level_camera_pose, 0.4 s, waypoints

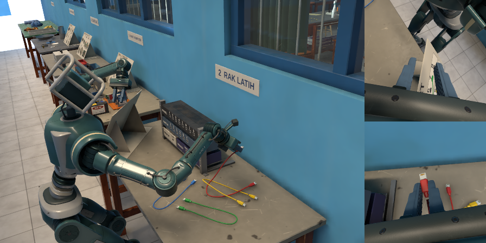R 203 773 1381, 58 69 43, 59 1 -81, 12. L -393 642 1754, -18 76 -62, -96 -1 27, 34. Base. Camera 1742, -3 41 91, 100 7 0
R551693595558569543559501419012 L402660689482576438404499527034 B500500500

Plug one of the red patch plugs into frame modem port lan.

R549660596566558549559500420000
